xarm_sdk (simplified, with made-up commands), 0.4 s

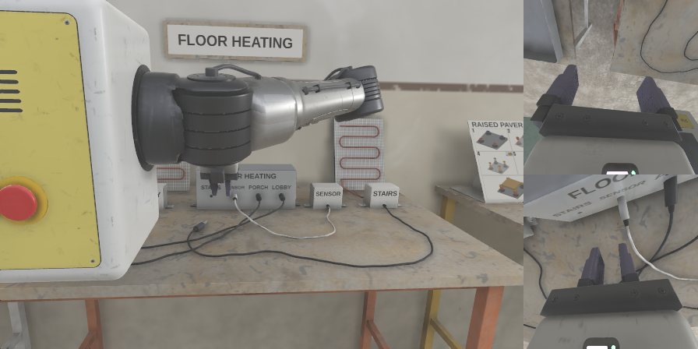R 479 -230 92, 42 -5 -91, -12 -99 0, 26. L 363 364 318, 0 0 -100, 0 -100 0, 94. Base. Camera -403 -261 342, 97 -8 -23, -8 -100 2
right.set_servo_cartesian([479.3, -229.6, 91.7, 179.9, -25.2, -6.6])
right.set_gripper_position(237)
left.set_servo_cartesian([362.9, 363.9, 317.8, -180.0, 0.0, 0.1])
left.set_gripper_position(850)
base.move(0.0, 0.0, 0.0)

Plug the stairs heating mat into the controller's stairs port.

right.set_servo_cartesian([413.7, -179.7, 82.1, 179.9, -24.9, -19.8])
left.set_servo_cartesian([362.9, 364.0, 317.8, -180.0, 0.0, 0.1])
